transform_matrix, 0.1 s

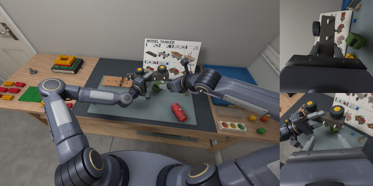R 482 -84 1042, 55 46 -70, 63 -78 -2, 77. L 568 6 993, 84 -54 -2, -10 -11 -99, 46. Base. Camera 48 8 1502, 61 8 -79, 12 -99 0
right matrix: 0.552 0.629 0.547 0.482 0.429 -0.777 0.461 -0.084 0.715 -0.020 -0.698 1.042; gripper: 0.077
left matrix: -0.529 -0.096 0.843 0.568 -0.836 -0.111 -0.537 0.006 0.146 -0.989 -0.022 0.993; gripper: 0.046
base: 0.000 0.000 0.000

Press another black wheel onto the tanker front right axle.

right matrix: 0.552 0.631 0.546 0.472 0.430 -0.776 0.462 -0.095 0.715 -0.020 -0.699 1.026
left matrix: -0.444 -0.308 0.841 0.547 -0.738 -0.407 -0.539 0.060 0.508 -0.860 -0.046 0.993; gripper: 0.036
